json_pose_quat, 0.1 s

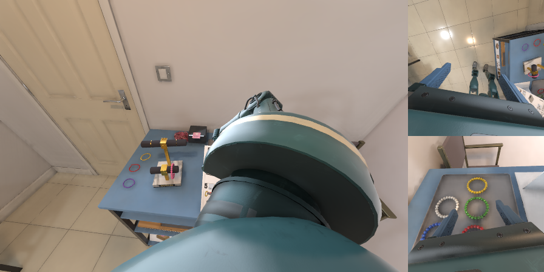R 145 -671 66, -68 -41 -60, -59 80 11, 88. L 527 218 500, 0 0 -100, 0 -100 0, 110. Base. Head -59 40. Camera 73 -73 644, 39 -66 -64, -86 -51 0
{"right": {"position": [0.145, -0.671, 0.066], "rotation": [0.436, 0.301, -0.844, 0.090], "gripper": 0.088}, "left": {"position": [0.527, 0.218, 0.500], "rotation": [0.000, -1.000, -0.001, 0.000], "gripper": 0.110}, "base": [0.000, 0.000, 0.000], "head": [-1.034, 0.691]}

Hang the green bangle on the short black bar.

{"right": {"position": [0.135, -0.677, 0.050], "rotation": [0.441, 0.253, -0.853, 0.120]}, "head": [-1.031, 0.691]}
